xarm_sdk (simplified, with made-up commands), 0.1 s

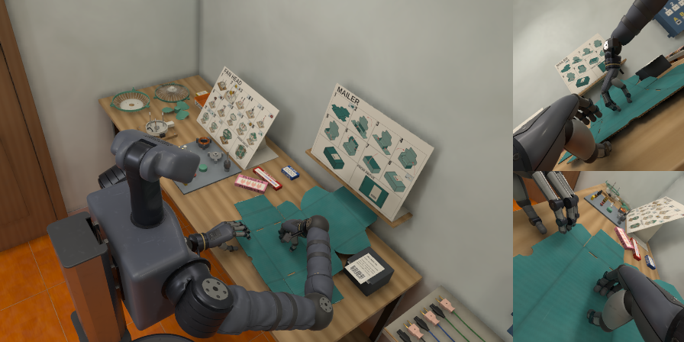R 559 11 17, 0 -1 -100, 10 99 -1, 33, tips 15 22 124, 21 70 125, 4 71 125, -12 72 122, -28 74 109. L 408 90 39, 72 -13 -68, -67 12 -73, 47, tips 15 -16 124, 21 -78 125, 4 -78 125, -13 -78 121, -27 -80 110. Base. Camera -190 -647 1211, 49 57 -66, 81 -58 9
right.set_servo_cartesian([559.1, 11.0, 17.4, -179.4, -0.2, 174.2])
right.set_gripper_position(295)
right.move_thumb(14.6, 21.9, 124.2)
right.move_index(21.0, 69.6, 125.0)
right.move_middle(4.1, 70.9, 125.0)
right.move_ring(-12.5, 72.2, 121.8)
right.move_little(-27.8, 74.2, 109.4)
left.set_servo_cartesian([407.6, 90.4, 39.5, -132.8, 0.2, -100.1])
left.set_gripper_position(414)
left.move_thumb(15.1, -16.2, 124.3)
left.move_index(21.1, -78.1, 125.3)
left.move_middle(4.0, -77.7, 125.0)
left.move_ring(-12.6, -78.3, 121.4)
left.move_little(-27.1, -79.6, 109.6)
base.move(0.0, 0.0, 0.0)

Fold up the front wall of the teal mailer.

right.set_servo_cartesian([558.7, 8.9, -0.1, -178.9, -0.2, 174.2])
right.set_gripper_position(305)
right.move_thumb(14.6, 22.4, 124.5)
right.move_index(20.8, 71.8, 124.8)
right.move_middle(4.1, 71.3, 124.9)
right.move_little(-27.8, 74.1, 109.4)
left.set_servo_cartesian([408.0, 90.5, 38.8, -133.0, 0.3, -100.3])
left.set_gripper_position(411)
left.move_thumb(15.4, -16.0, 124.1)
left.move_index(21.0, -78.1, 125.4)
left.move_middle(4.0, -77.4, 124.5)
left.move_ring(-12.5, -77.9, 121.5)
left.move_little(-27.1, -79.8, 109.6)
base.move(0.1, 0.0, 0.0)
